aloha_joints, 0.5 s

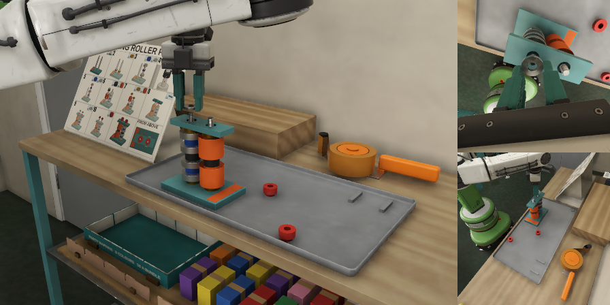R joints 37 102 -90 104 -78 87 27, 743 128 198, -1 0 -100, 64 -77 -1, 28. Torso joints 405. Camera 247 -585 432, 60 71 -37, 76 -64 0
[0.639, 1.776, -1.573, 1.820, -1.363, 1.521, 0.478, 0.30, 0.405]

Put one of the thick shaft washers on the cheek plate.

[0.639, 1.756, -1.599, 1.831, -1.393, 1.498, 0.485, 0.19, 0.405]
